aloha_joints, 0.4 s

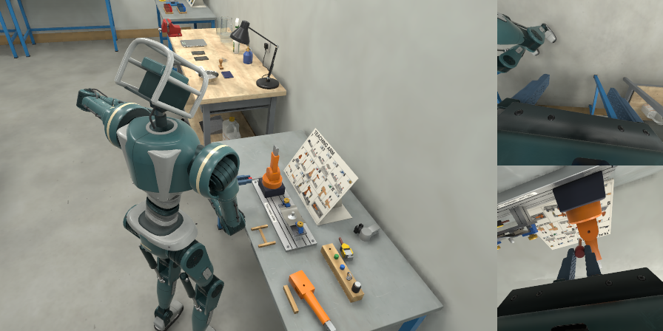R joints 13 3 -65 82 -73 -99 99, 433 -88 900, 80 -59 -5, 60 80 6, 18. L joints 71 85 -96 129 72 -71 2, 300 344 930, 1 0 -100, 71 70 0, 110. Torso joints 484. Base. Camera -594 -762 1956, 65 43 -62, 58 -81 5
[1.231, 1.488, -1.684, 2.249, 1.251, -1.237, 0.027, 1.00, 0.226, 0.053, -1.135, 1.422, -1.281, -1.733, 1.733, 0.16, 0.484, 0.000, 0.000, 0.000]

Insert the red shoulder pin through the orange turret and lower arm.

[1.230, 1.488, -1.684, 2.248, 1.251, -1.236, 0.026, 1.00, 0.313, -0.006, -1.107, 1.225, -1.272, -1.667, 1.763, 0.01, 0.484, 0.000, 0.000, 0.000]
